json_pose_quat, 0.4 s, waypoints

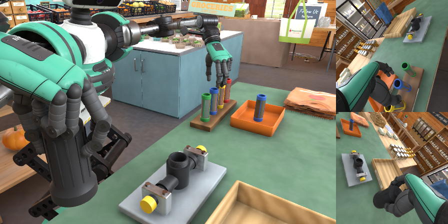R 350 -541 273, -1 1 -100, 96 29 0, 40, tips 14 19 124, 24 73 125, 6 73 125, -10 43 56, -22 42 51. L 490 142 151, 1 0 -100, -57 82 0, 62, tips 15 -8 124, 23 -85 125, 6 -85 125, -10 -41 66, -22 -39 60. Base. Camera 534 -776 441, -21 88 -42, 97 23 0
{"right": {"position": [0.350, -0.541, 0.273], "rotation": [0.004, -0.598, -0.802, -0.001], "gripper": 0.040, "thumb": [0.014, 0.019, 0.124], "index": [0.024, 0.073, 0.125], "middle": [0.006, 0.073, 0.125], "ring": [-0.010, 0.043, 0.056], "little": [-0.022, 0.042, 0.051]}, "left": {"position": [0.490, 0.142, 0.151], "rotation": [0.003, -0.299, 0.954, 0.000], "gripper": 0.062, "thumb": [0.015, -0.008, 0.124], "index": [0.023, -0.085, 0.125], "middle": [0.006, -0.085, 0.125], "ring": [-0.010, -0.041, 0.066], "little": [-0.022, -0.039, 0.060]}, "base": [0.000, 0.000, 0.000]}

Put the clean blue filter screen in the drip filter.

{"right": {"gripper": 0.025, "thumb": [0.019, 0.056, 0.112], "index": [0.022, 0.053, 0.120], "middle": [0.006, 0.056, 0.119], "little": [-0.021, 0.042, 0.051]}, "left": {"position": [0.491, 0.137, 0.132], "rotation": [0.001, -0.299, 0.954, -0.004], "gripper": 0.051, "thumb": [0.015, -0.013, 0.124], "index": [0.023, -0.079, 0.125], "middle": [0.006, -0.079, 0.125], "little": [-0.021, -0.039, 0.060]}}
